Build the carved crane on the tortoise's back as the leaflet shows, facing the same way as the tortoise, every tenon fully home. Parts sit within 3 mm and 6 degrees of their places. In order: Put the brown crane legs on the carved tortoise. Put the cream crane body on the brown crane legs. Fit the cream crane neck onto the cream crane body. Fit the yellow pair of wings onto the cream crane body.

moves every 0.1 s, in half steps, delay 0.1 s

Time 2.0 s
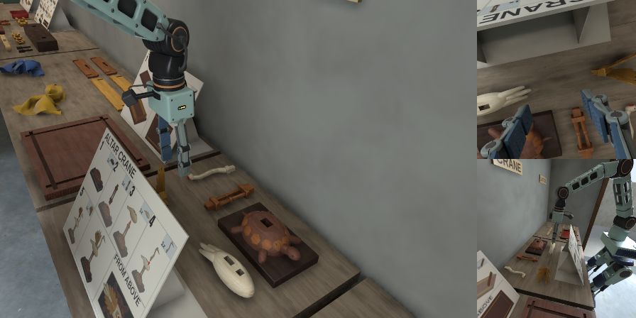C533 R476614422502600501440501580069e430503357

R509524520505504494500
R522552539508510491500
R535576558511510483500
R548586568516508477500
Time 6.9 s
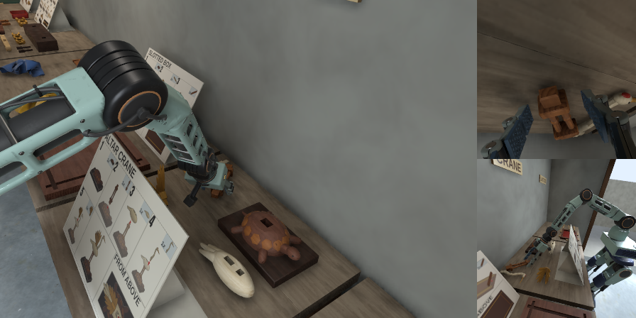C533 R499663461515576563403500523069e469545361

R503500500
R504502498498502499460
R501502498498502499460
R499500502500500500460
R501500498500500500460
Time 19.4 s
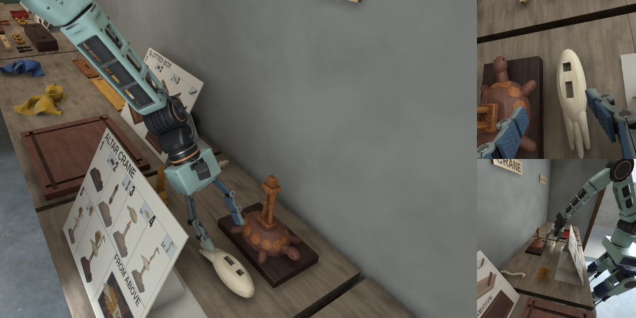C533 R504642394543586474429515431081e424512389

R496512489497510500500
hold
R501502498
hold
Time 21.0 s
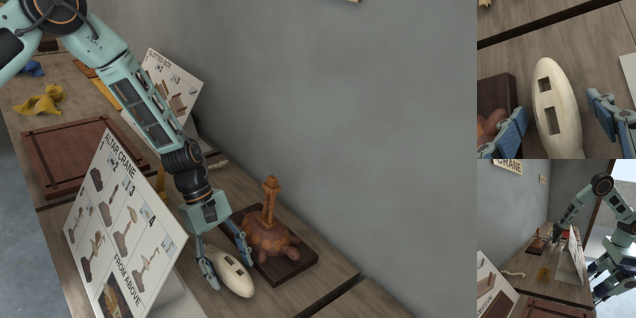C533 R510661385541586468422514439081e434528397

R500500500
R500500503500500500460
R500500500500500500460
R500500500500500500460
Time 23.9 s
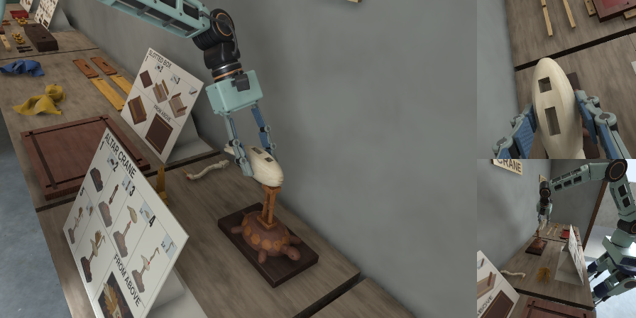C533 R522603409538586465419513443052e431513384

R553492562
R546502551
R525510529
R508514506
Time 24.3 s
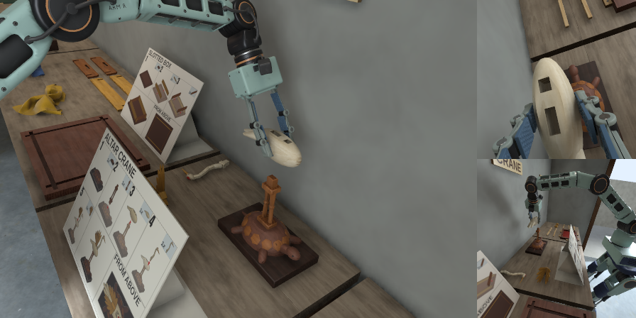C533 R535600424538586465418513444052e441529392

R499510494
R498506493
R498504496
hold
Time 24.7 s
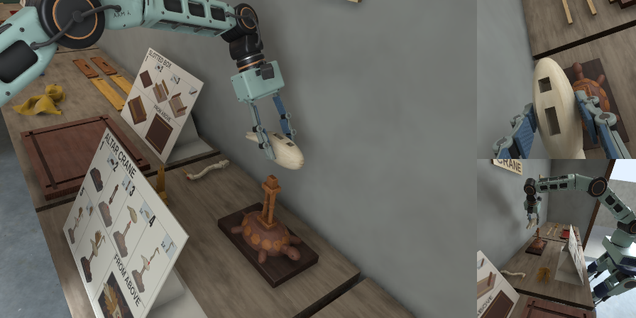C533 R535603424539585466419514443052e441530392

hold
R495504488
R488510474
R484510466
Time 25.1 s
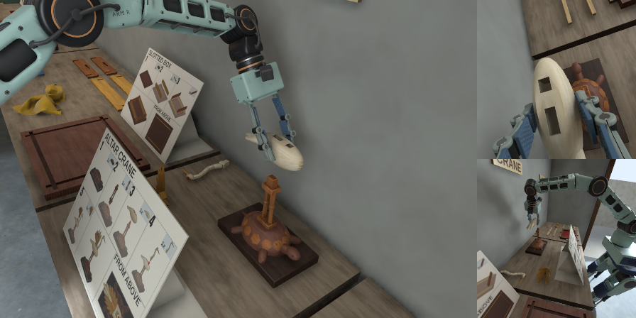C533 R535603423539585465419514444052e441529392

R484508469
R488510477500502500500
R491512485
R495514493
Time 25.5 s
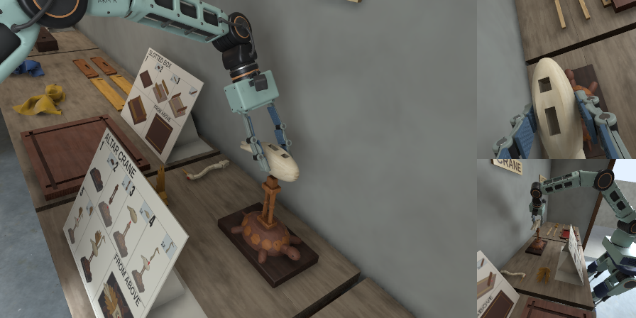C533 R532606417539585466419515444052e437522389

R498512499
R500514500
R500516500
R500516500
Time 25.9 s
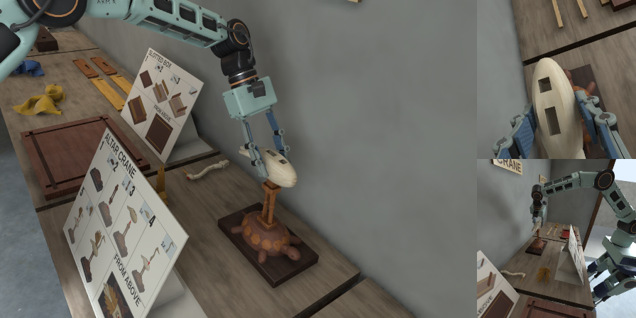C533 R531608416539585465418514444052e437522389

R499516502
R499516502
R499516502
R500514500
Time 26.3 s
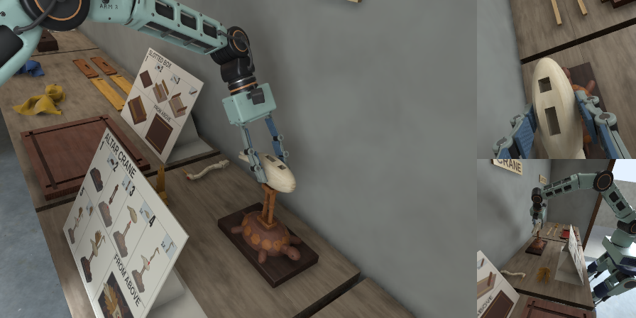C533 R531612416539585465418514444052e438523390

R500510500
R500506500
hold
hold
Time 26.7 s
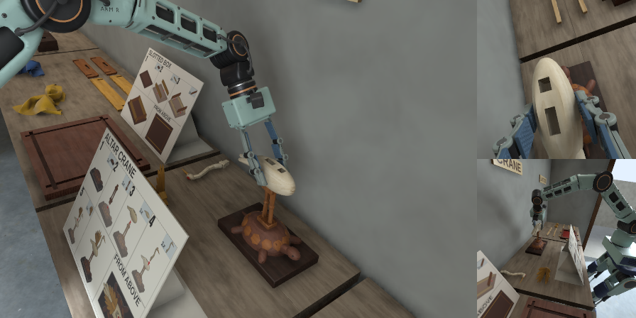C533 R531614416539585465418515444052e438524390

R500506500500500500525
hold
hold
hold
hold
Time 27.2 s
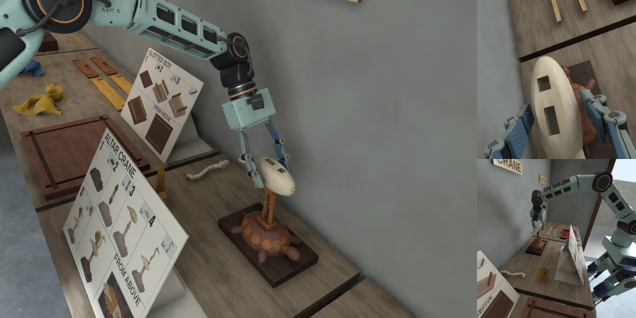C533 R531615416539585465418514444072e438524390

hold
R499496502
R493486505
R484468513
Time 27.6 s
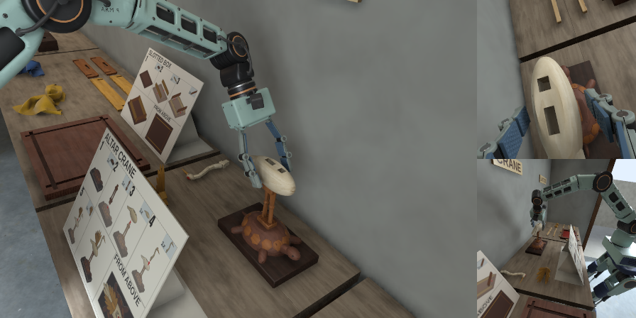C533 R531614416539585465418514444077e438524390

R475448521
R470442530504504498500
R465452539508510496500
R459474549519520495470
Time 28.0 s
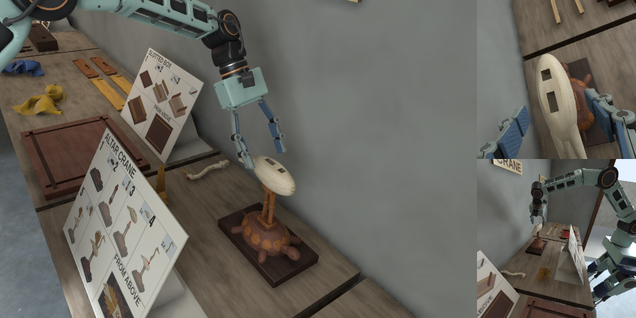C533 R526604421539586467417517446077e434520390

R456496560532530493500
R454510565540536492500
R453522570546540491500
R457532568546540494500
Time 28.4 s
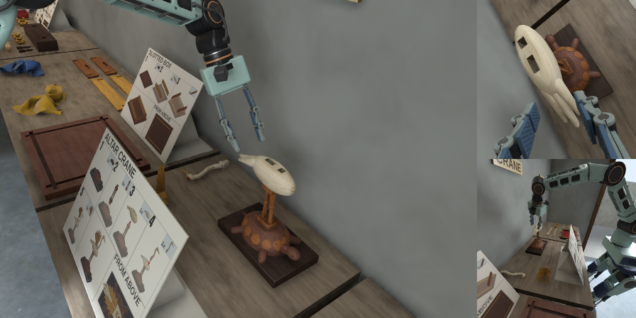C533 R516603435538590480409532473047e429516390

R460538568545542496500
R462542565544544497500
R461550566544544497500
R463552563541542498500e471510525
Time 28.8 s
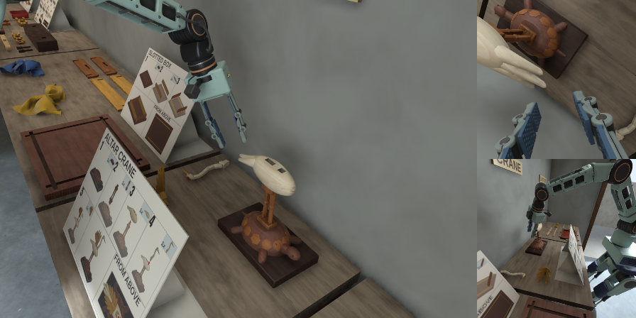C533 R507612450538592498409538516047e424515392

R465554562538544498500
R463560563537544499500
R466562563536544501500
R467564561534544500500
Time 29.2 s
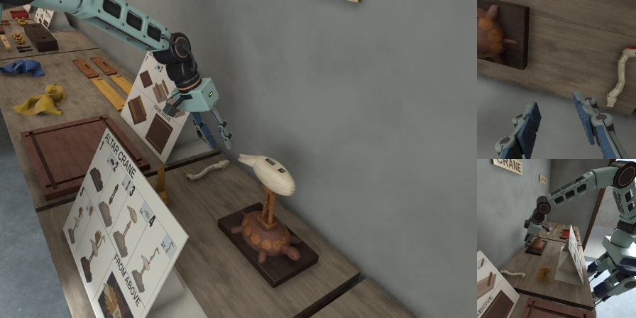C533 R500623462541591510419531550047e417518399

R466566563534542500500
R466568563531542500500
R471570564530542501500
R473566558526534500500
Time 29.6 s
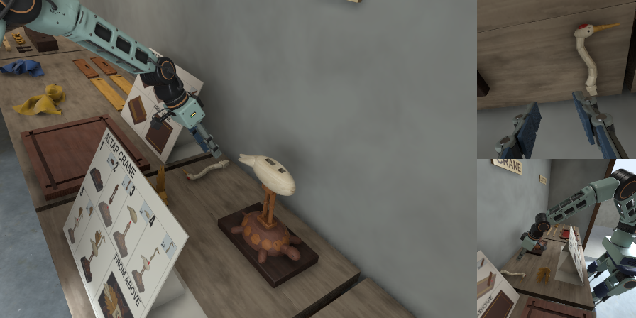C533 R493639477546587518444513582047e410529409

R478560549520528501500
R486540533512518502500
R494524516506508502500
R499510507504502501500
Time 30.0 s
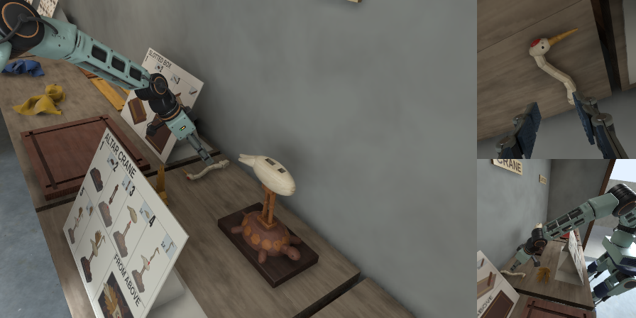C533 R489650487549585520460502592047e404543417

hold
R500502500500500500500
hold
R500500500
R498496499
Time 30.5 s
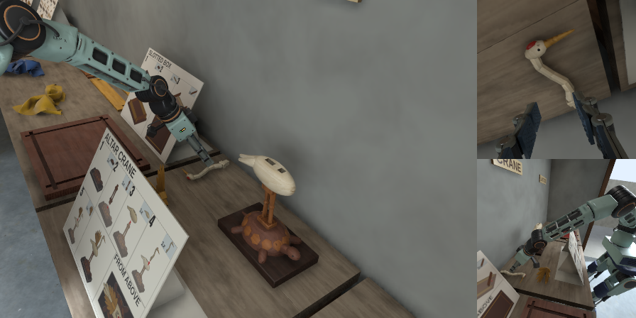C533 R489651487549585521460500592047e404544418

R496492499499498502500
R496494502496490505500
R501504511492476509500
R507518519491468514500
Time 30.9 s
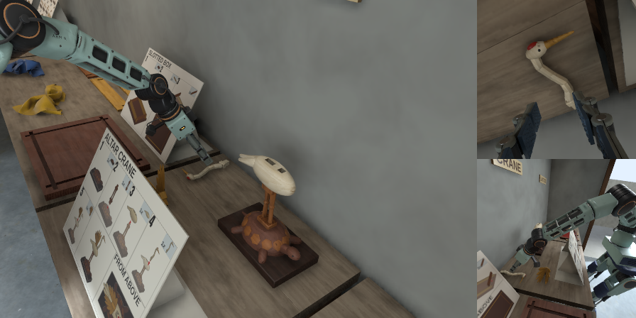C533 R488650487547586521457501590047e405542417

R511528525492468516500
R512536523495476512500
R516540518
R515540513500498503500
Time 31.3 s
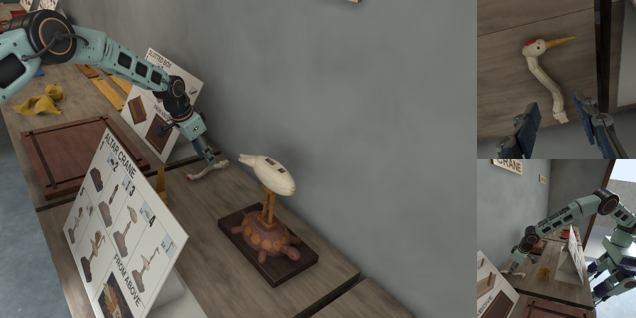C533 R490656492534591524439501579047e420547414

R511532509
R508524506
R506516505
R503508503
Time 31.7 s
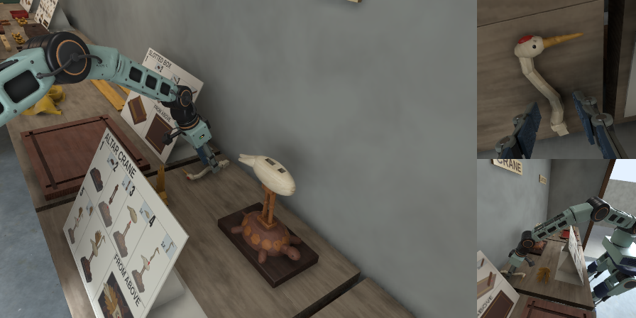C533 R492663494532591524438501579047e424556415

hold
R499500502
hold
hold
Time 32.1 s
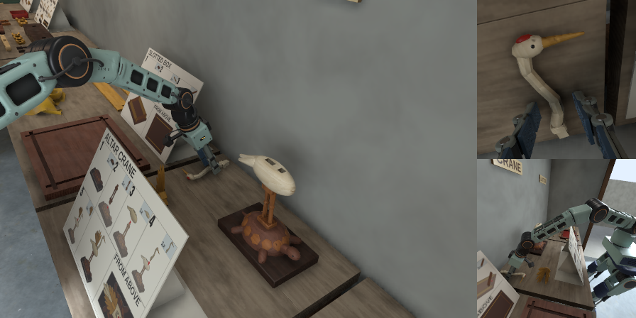C533 R493664494532591525438500579047e424557415

R500500500500500500460
R500500500500500500460
R500500500500500500460
R500500500500500500466
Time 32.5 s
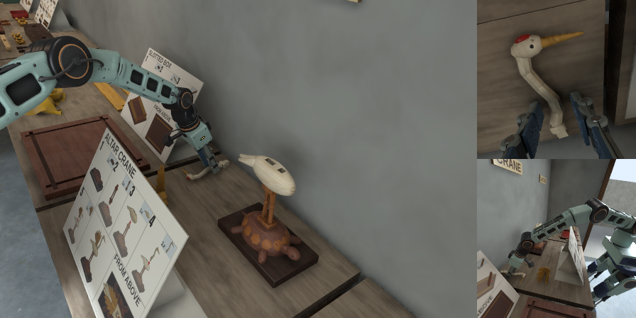C533 R493664494532591525438500579034e424557415

hold
hold
hold
hold
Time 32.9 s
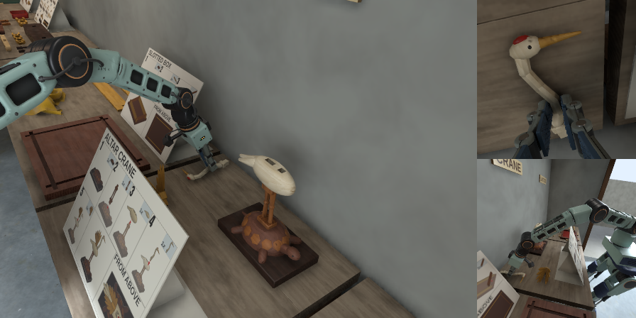C533 R493664494532591525438500579015e424557415

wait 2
R500490500
R500476497498498499500
R496452489497488495500
R494430476495476488500
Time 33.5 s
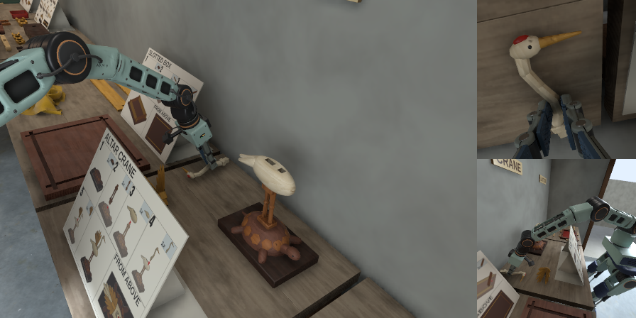C533 R493661494533591525437502578015e424555415

R493416461493464481500
R495412452489456475500
R499414448485452472500
R503414443483450468500
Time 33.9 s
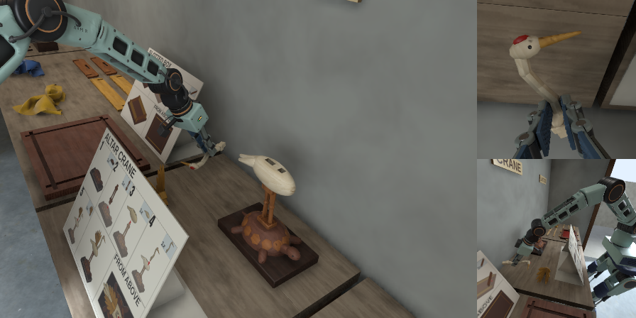C533 R492642485539587530419517556015e419534409

R508416440481448466500
R511418439480448465500
R515422437479448462500
R520424438479450462500
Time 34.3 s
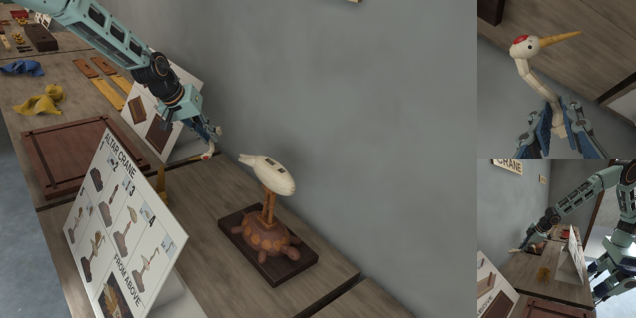C533 R493624472548580536412545517015e413515397

R524428437478452461500
R525430435475452458500
R528434435473454457500
R532438436473456457500
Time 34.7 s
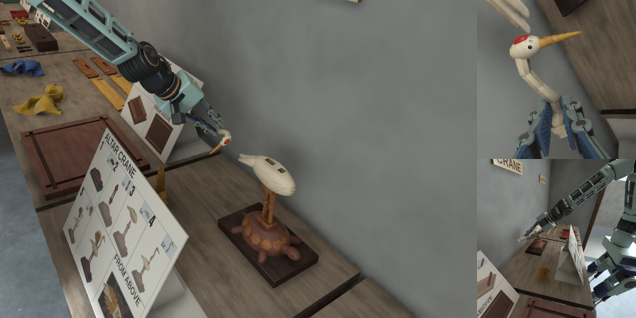C533 R497610460556572542428567482015e407503386

R536444434473458457500
R540446432472458456500
R542450434470460455500
R543454432470464455500
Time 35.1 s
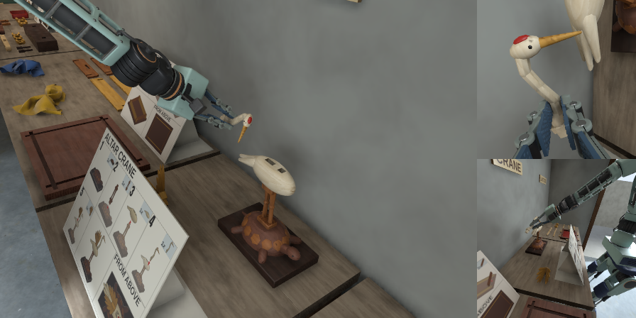C533 R506596443563561549469577444015e399499381

R546458432470466455500
R549462431469466453500
R553470430469468453500
R557474428469470453500
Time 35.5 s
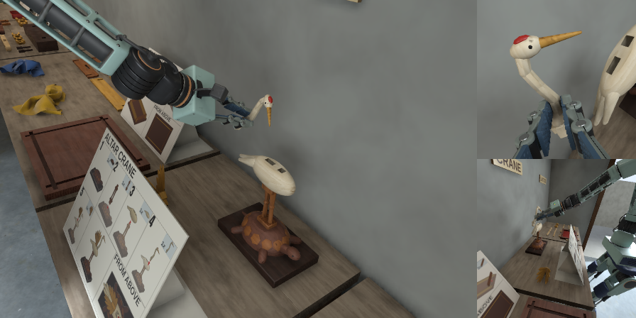C533 R514588430568552553506567426015e396500384

R557480428466474456500
R559488429465474458500
R557498431465476461500
R555508437468480466500
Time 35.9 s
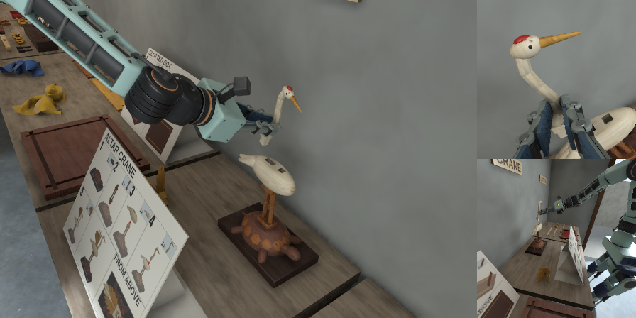C533 R528583412571542556545533417015e403507392

R537516458478488477500
R517524480488494490500
R504520495
R501514498
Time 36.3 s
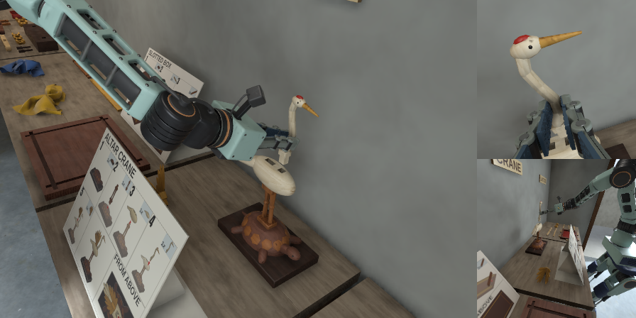C533 R534587405572540556556514418015e413516398

hold
hold
hold
R497504500
R497508500501502498500
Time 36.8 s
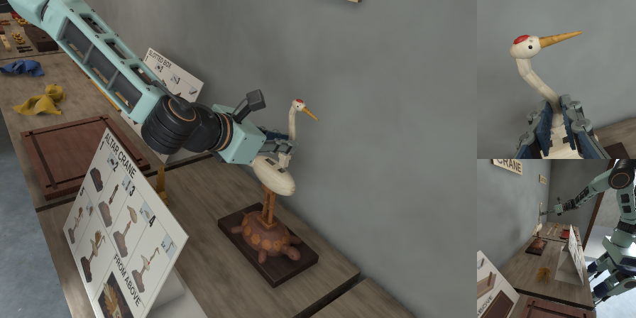C533 R534588405572540556556514418015e414517398

R497512500
R497514500
R498516499
R500516500
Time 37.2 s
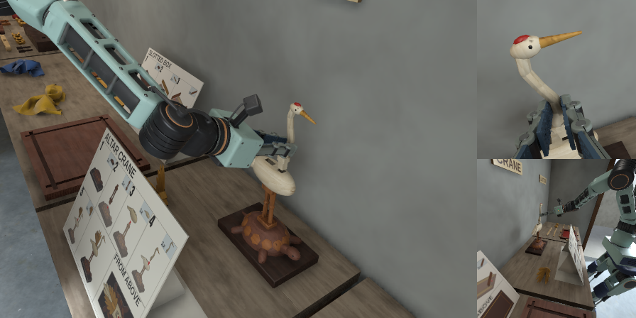C533 R534591405573539556555514418015e414518400

R500516503
R499516502
R499514502
R500514500
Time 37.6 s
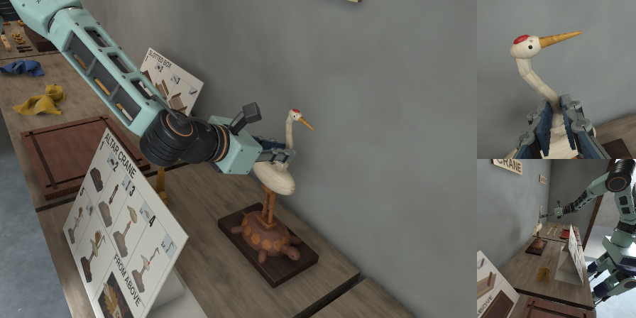C533 R533594405573539556555515418015e416520401

R500512500
R500512500
hold
hold
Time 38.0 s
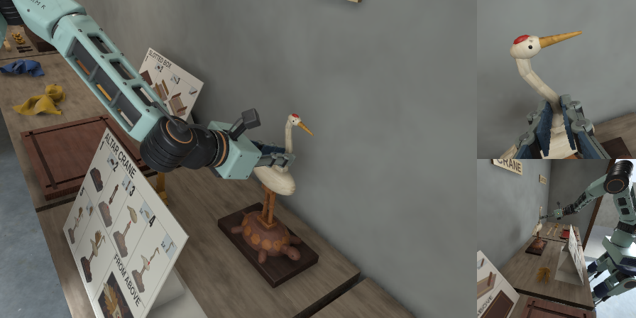C533 R534596405573539556555514418015e417522402

hold
R500506503499498502526
hold
hold
R499500502
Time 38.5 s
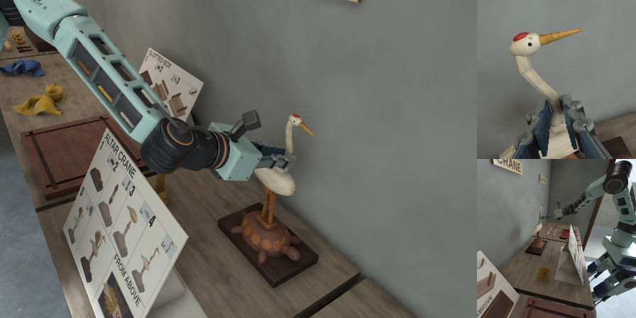C533 R534597405573540556556515418022e417522402

hold
hold
R495498496
R488494490
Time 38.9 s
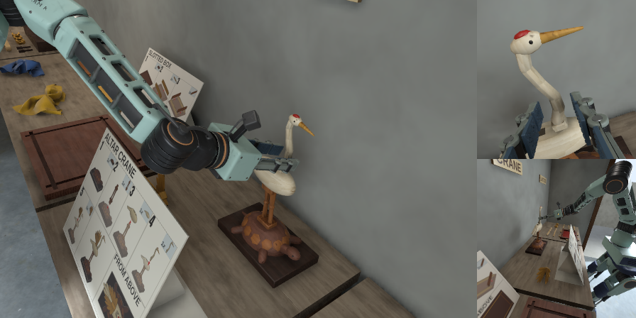C533 R533597405573540556556515418041e417522402

R474486481
R460482472499502502500
R452484483497508503488
R448496509495514509500
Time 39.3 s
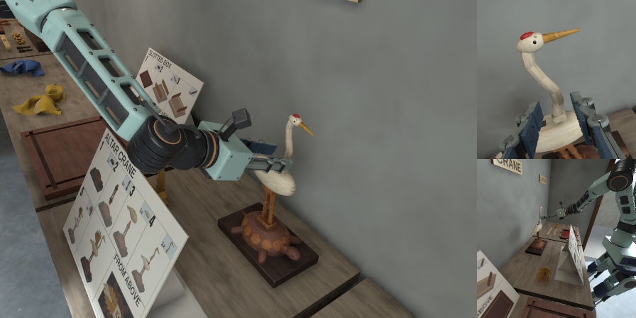C533 R528594401573540556555514418041e413518400

R444508537494522513500
R444514555496528517500e386482499
R441516568500532518500e389486493
R440516572502532517500e403486485
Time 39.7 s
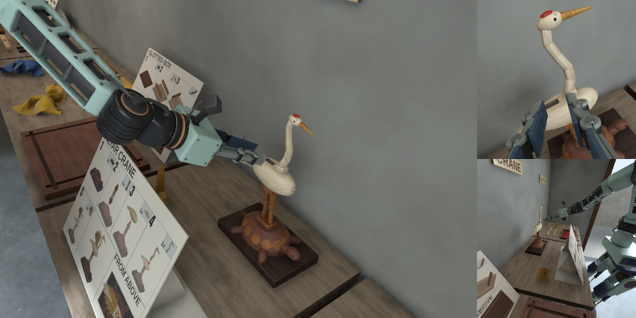C533 R517595407576548543541516410029e393513399

R437518573503532515500e422490482
R437518573504532514500e439494486
R433522575504532514500e451500490
R432524573503532513500
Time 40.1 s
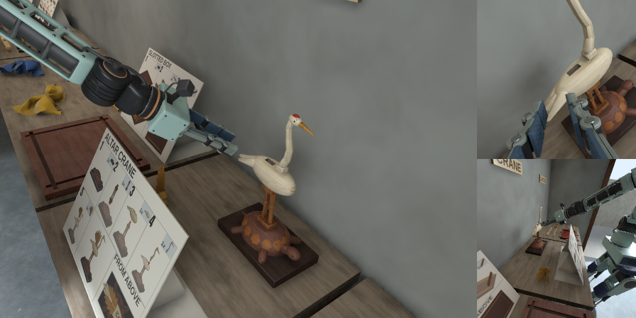C533 R503599424579556526516522404029e375511396

R429526574504534511500
R424528573505534509500
R419532570504534508500
R417536566504532508500
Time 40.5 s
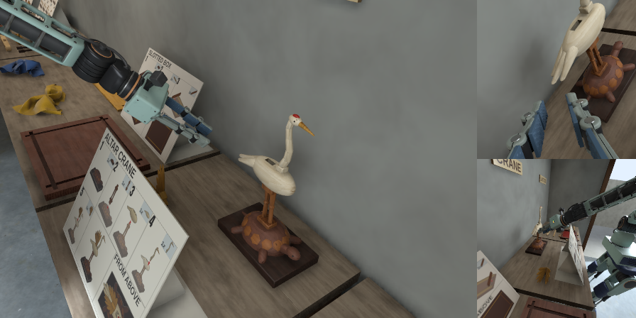C533 R490603438578562510492526404029e367514398

R417540563503532505500
R416544560503532505500
R412548557503532503500e478570539
R412550549502532501500e478576539
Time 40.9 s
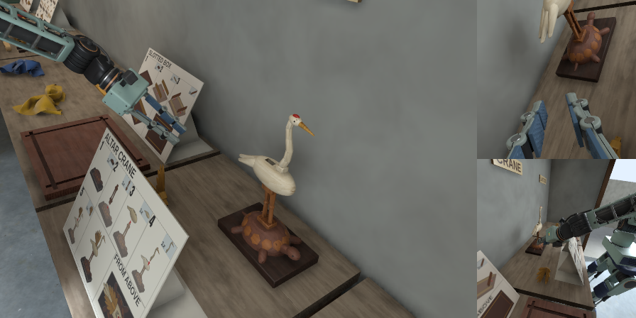C533 R469613454575565491465528411029e362525405

R409558544500530503500e485578537
R411564535499526502500
R413570524497524503500
R419574513495520503500
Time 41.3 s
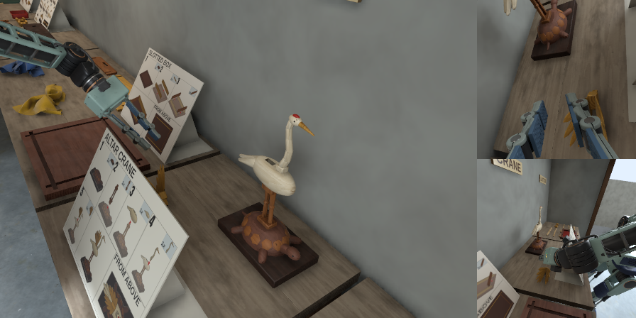C533 R449625464571566475446528421029e358542413

R439570502495514503500
R461560494496506502500
R484540492499502502500
R496524492
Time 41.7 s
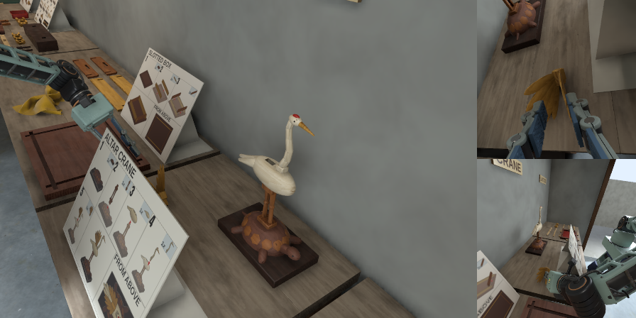C533 R435640465567566465437525426029e358555417

R504510495
hold
hold
R500500500
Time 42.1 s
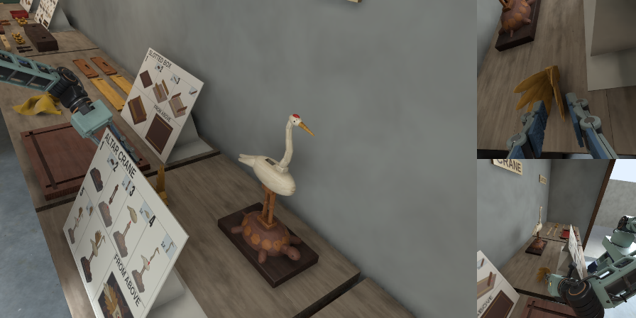C533 R435643464566566465437524427029e358556417

hold
R504504498
R511512493
R524524486
R537536481501502498500
